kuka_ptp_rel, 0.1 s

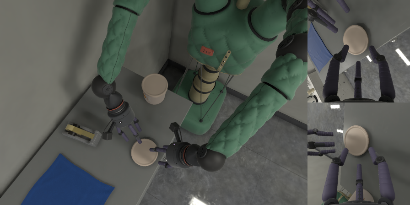R joints 7 53 20 52 20 47 119, 727 -117 66, 21 53 -82, 66 -69 -28, 58. L joints -2 69 1 53 18 50 62, 735 -2 65, 11 -56 -82, -93 22 -28, 57. Torso joints 363. Camera 862 38 824, -35 -20 -91, -50 86 1

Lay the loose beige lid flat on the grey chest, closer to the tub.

R: PTP_REL {A1 0.32, A2 1.83, A3 -0.46, A4 -1.35, A5 0.67, A6 0.57, A7 -0.43}
L: PTP_REL {A1 0.18, A2 0.77, A3 0.21, A4 -0.46, A5 0.41, A6 -0.73, A7 -0.78}
